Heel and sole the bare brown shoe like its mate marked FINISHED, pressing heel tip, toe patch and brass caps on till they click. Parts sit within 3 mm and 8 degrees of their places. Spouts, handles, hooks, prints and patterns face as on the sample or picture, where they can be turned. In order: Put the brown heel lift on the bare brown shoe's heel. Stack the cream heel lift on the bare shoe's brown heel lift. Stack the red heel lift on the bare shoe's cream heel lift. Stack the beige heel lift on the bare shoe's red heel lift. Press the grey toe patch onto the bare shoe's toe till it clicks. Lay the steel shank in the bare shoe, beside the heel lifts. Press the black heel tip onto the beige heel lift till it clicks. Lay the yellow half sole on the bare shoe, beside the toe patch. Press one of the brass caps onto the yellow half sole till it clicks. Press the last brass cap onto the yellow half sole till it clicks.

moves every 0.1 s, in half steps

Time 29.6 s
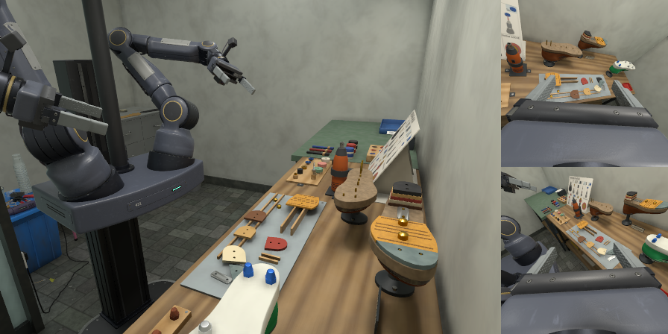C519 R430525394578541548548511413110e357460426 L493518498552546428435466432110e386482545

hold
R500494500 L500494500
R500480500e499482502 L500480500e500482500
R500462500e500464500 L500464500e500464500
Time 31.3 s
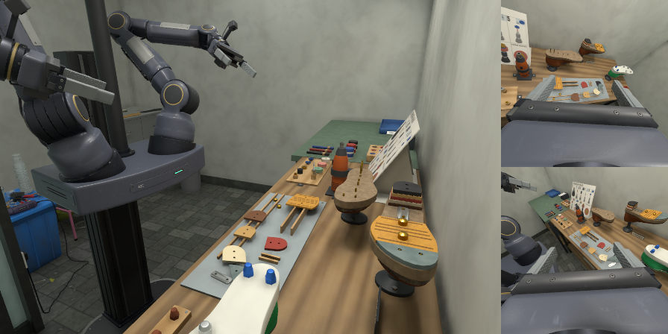C519 R436512397577540550551511414110e363447429 L496505504554546430437467430110e388469548

B515550544
B515551546
B513545541
B510534532
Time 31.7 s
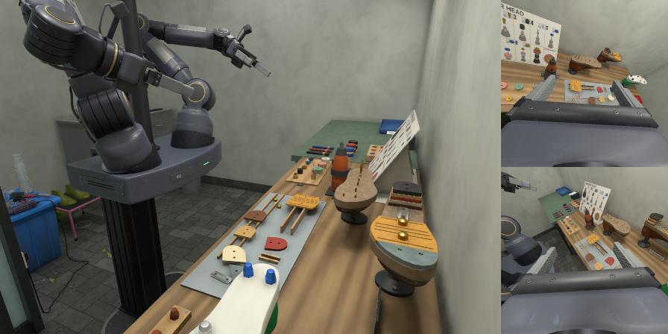C519 R465512418569541560561511422110e387447438 L511505531563546437446466423110e396469560

L495498496 B506519517
hold
hold
hold
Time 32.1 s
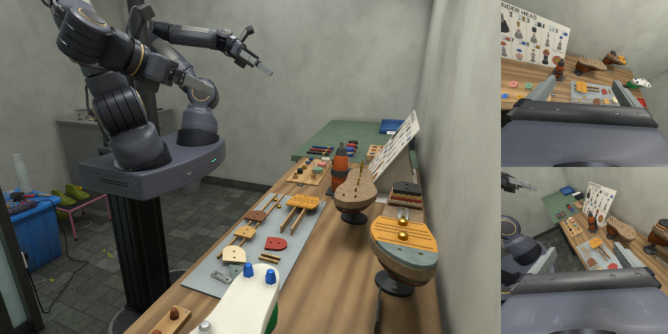C519 R470512423567541562563511423110e393447441 L513505537565546439449467421110e398469563

hold
hold
hold
hold
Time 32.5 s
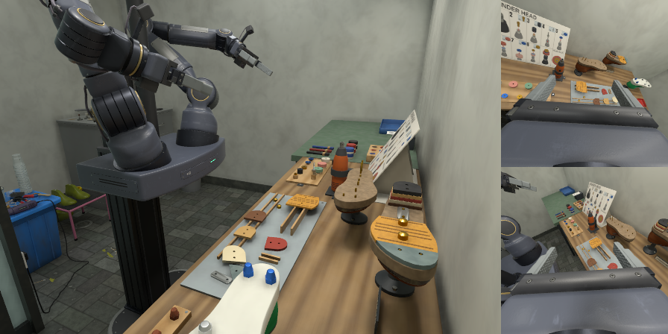C519 R470512423567541562563511423110e393447441 L513505537565546439449466421110e398469563

L499500496500500500464
L498508479502506501500
L496518459505512504500
L495530436509520505500
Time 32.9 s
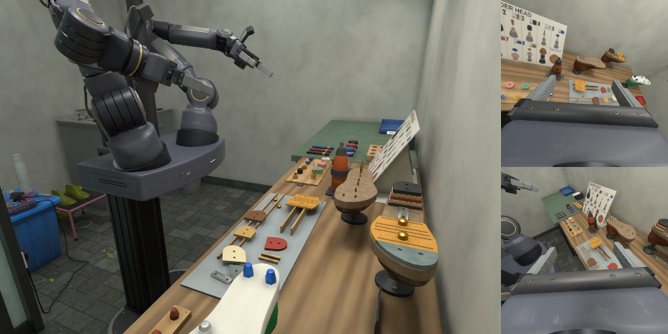C519 R470512423568541562563511423110e393447441 L512507533562547437446467423102e399468564

L493536422512528508500
L491544415516534509500
L491546415517534507500
L489552415515536505500
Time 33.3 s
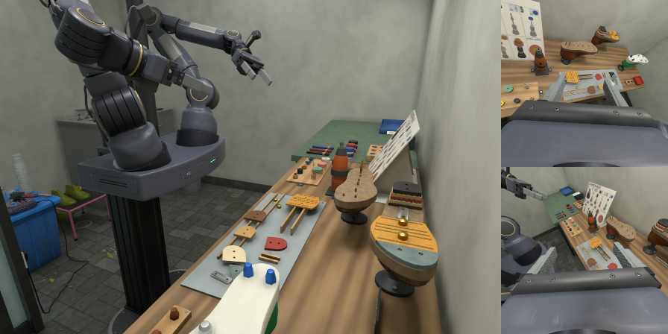C519 R470512423568541562563511423110e393447441 L511516515544558431431472433074e411461570

L490554417516536503500
L490558419516534503500
L490562419514534502500
L490566424515536500500
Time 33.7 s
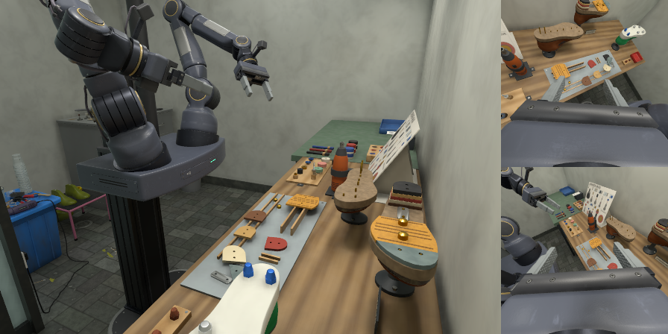C519 R470512423568541562563511423110e393447441 L509528498524566429417477450074e435452575

L491570428513536498500
L492574431514536496500
L494580431512536495500
L494584433510536495500
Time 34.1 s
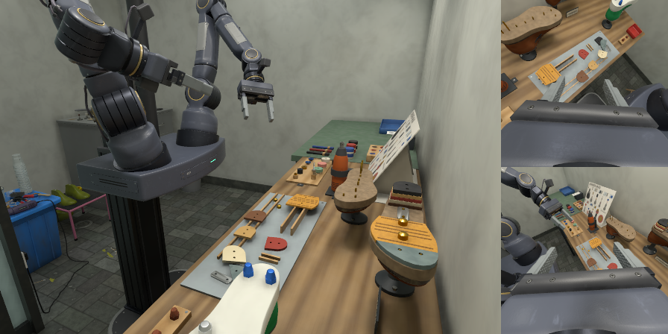C519 R471512423568541562563511423110e393447441 L507544483507573432406483472074e469449569

L492588437509536492500
L493592443509536492500
L494596446507536492500
L495596450503536490500
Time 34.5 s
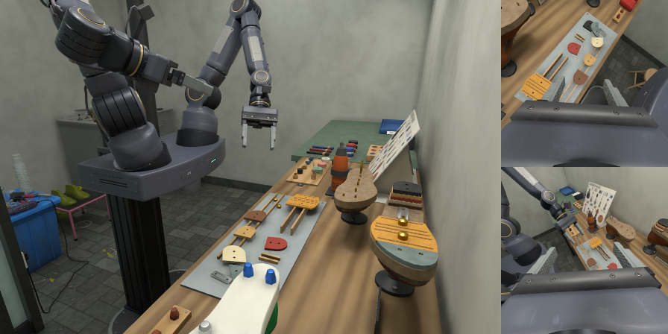C519 R471512423568541562563511423110e393447441 L506564470493577437401489497074e501458555

L493598456500536492500
L494600460500536492500
L492604464500538492500
L493602469499536491500
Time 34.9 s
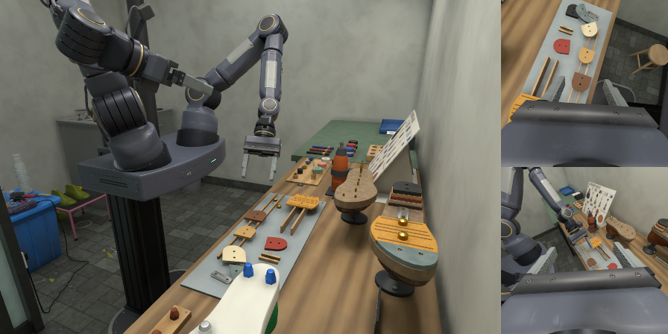C519 R471512422567541562563511423110e393447441 L504586460481579441403494524074e522477541

L493594475499532491500
L497572484498524493500
L497548491497518497500
L499526496499510497500
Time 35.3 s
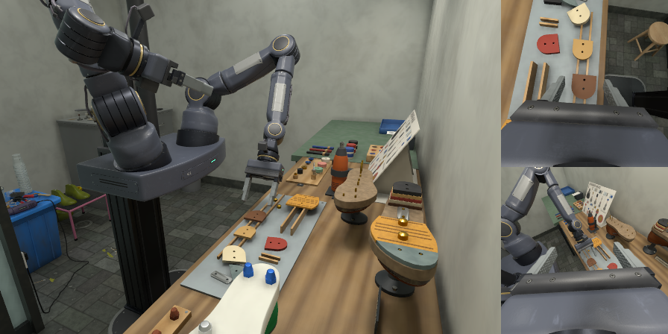C519 R471512422567541562563511423110e393447441 L504602456473579444410499543074e531493533

hold
L497498501
hold
hold
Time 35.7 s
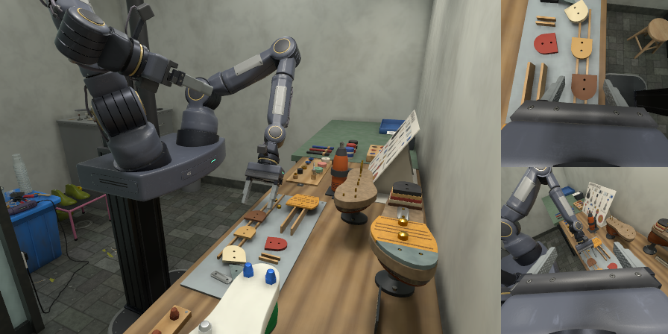C519 R471512422567541562563511423110e393447441 L504603456473579445410500544074e532493532

hold
hold
L499496502
hold
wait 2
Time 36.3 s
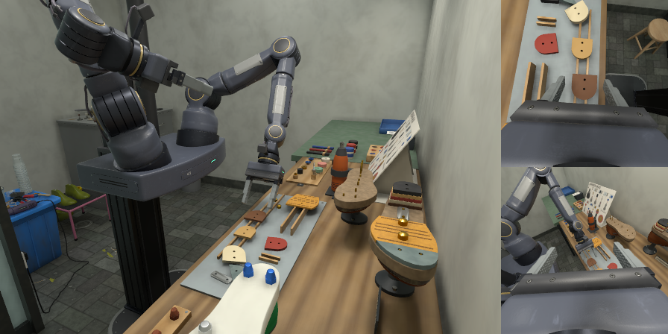C519 R471512422567541562563511423110e393447441 L504603456473579445410500544074e531493533

L493512496
L488524490500498500500
L491528489
L494524494
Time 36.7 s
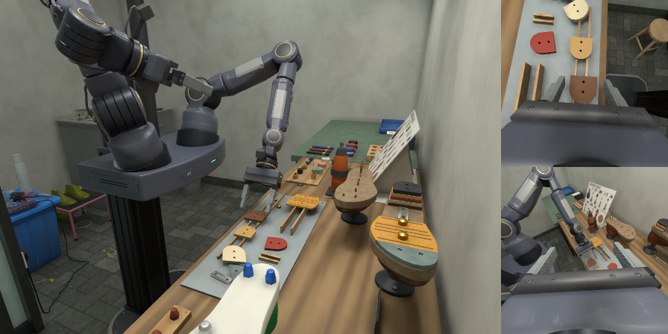C519 R471512422567541562563511423110e393447441 L502607454473579445410499543074e533497531

L497524497
L498520499
L499512502
hold
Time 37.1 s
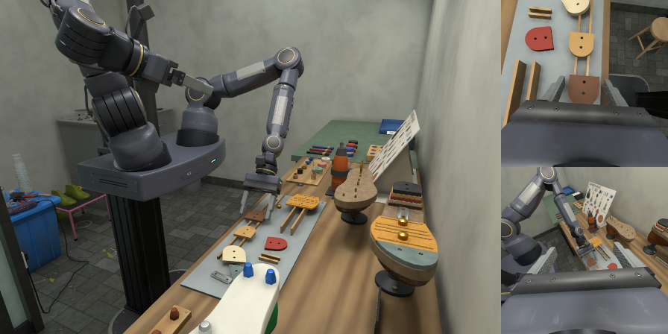C519 R471512422567541562563511423110e393447441 L502611454473579445410500543074e535502530

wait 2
L497498501500500500460
L497498501500500500460
L499498502500500500460
L499498502500500500460
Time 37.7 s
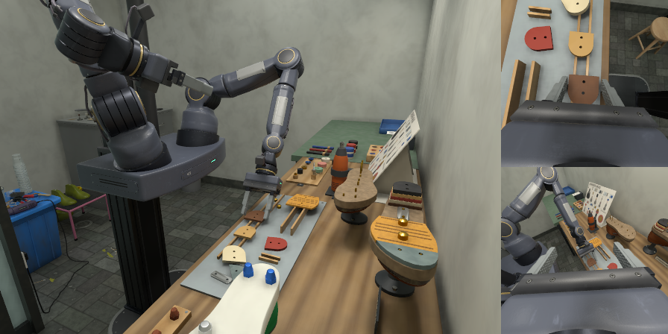C519 R471512422567541562563511423110e393447441 L502611454473579445410499543060e534502530

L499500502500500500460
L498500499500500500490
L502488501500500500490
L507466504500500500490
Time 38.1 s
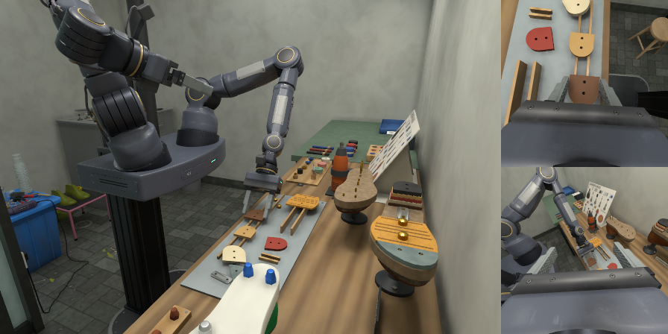C519 R471512422567541562563511423110e393447441 L502609454473579445410499543059e534501530

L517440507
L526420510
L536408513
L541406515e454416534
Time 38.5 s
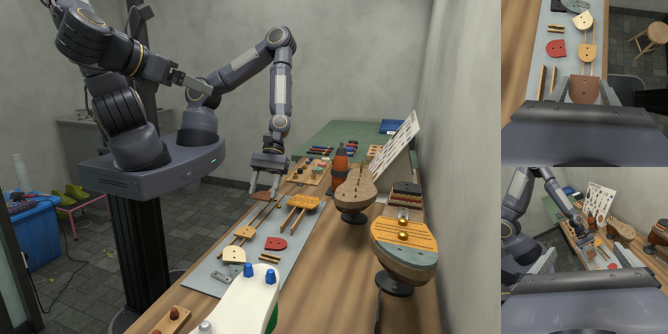C519 R471512422567541562563511423110e393447441 L509592456473579445410499543059e527485533

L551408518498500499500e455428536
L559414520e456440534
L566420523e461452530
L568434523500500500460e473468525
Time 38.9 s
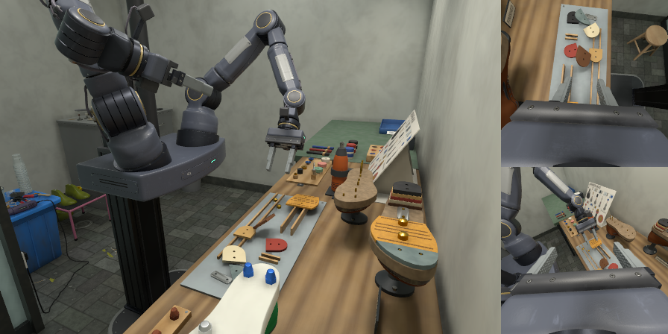C519 R471512422567541562563511423110e393447441 L522575460474579444410500543049e518471541

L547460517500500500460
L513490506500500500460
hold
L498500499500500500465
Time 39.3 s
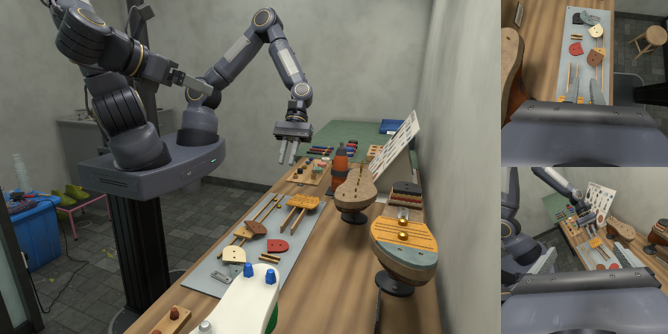C519 R471512422567541562563511423110e393447441 L526572461474579444410500543013e516469542

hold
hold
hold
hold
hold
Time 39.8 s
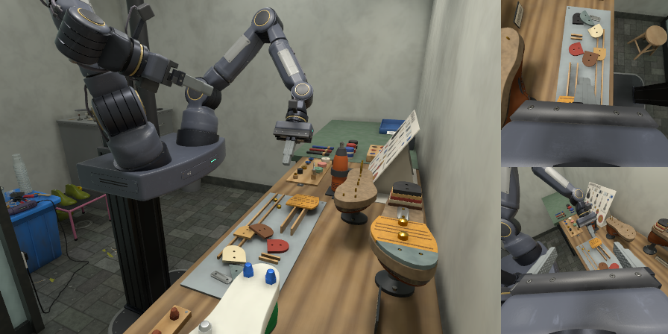C519 R471512423567541562563511423110e393447441 L526572461473579444410500543000e516469542

L487506481499504502540
L471518458498506506540
L458534434499512510540
L452546424498516512540
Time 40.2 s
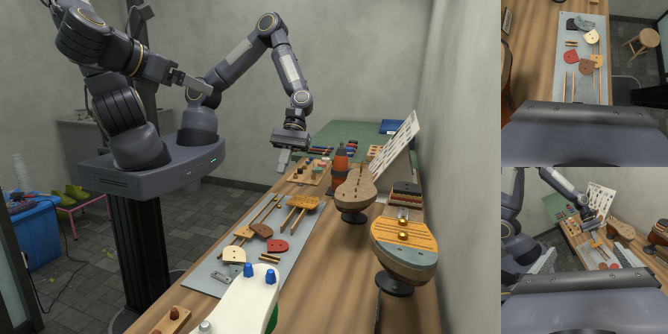C519 R471512423567541562563511423110e393447441 L520577451466577446413495549005e520474536

L449562423498520514540
L452574431498520514540
L460582446500518515540
L467586458500518515528
